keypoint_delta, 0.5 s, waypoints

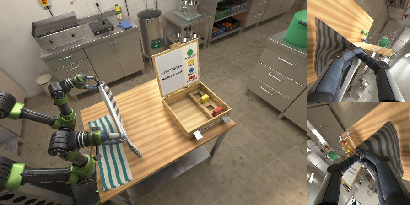R -213 608 313, 63 71 32, -76 65 7, 0, tips 0 -5 144, 12 6 147, -12 2 146. L -418 622 709, 71 60 37, 39 -78 50, 0, tips 0 3 144, 12 0 145, -12 -7 148. Base. Camera 952, -8 76 64, 99 11 0

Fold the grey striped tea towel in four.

R522538511502498502503498502t500519489i500482491m500486493 L528546515494513497488517492t500482490i500514493m500519491 B500499500
